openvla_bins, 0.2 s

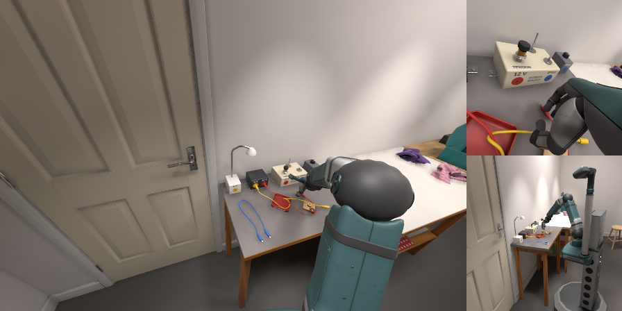R 341 193 807, -19 76 62, 60 -41 69, 9, tips 18 30 107, 18 65 108, 7 43 75. Base. Camera 664, 0 -84 -54

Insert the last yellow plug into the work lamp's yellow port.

154 133 121 121 121 87 25 128 128 128 128 128 128 128 128 128 128 128 128
